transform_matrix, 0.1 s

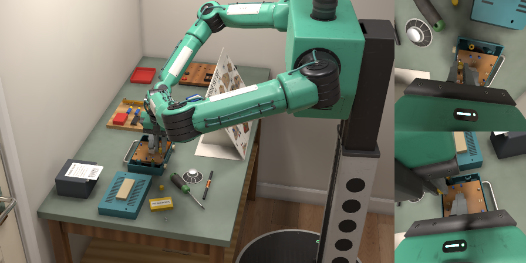R 616 -16 70, 9 71 -70, 99 -12 1, 0. L 575 16 82, 0 -1 -100, 99 -11 0, 14. Base. Camera 278 1639 1245, 8 -83 -55, -99 -10 0
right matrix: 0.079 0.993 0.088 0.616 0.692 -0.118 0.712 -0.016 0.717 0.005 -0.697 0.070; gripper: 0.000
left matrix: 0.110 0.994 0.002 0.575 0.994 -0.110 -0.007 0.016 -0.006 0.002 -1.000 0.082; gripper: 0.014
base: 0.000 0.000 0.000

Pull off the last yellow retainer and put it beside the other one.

right matrix: 0.079 0.994 0.076 0.614 0.705 -0.110 0.701 -0.019 0.705 -0.002 -0.709 0.071
left matrix: 0.110 0.994 -0.001 0.573 0.994 -0.110 -0.006 0.043 -0.006 -0.001 -1.000 0.098; gripper: 0.000
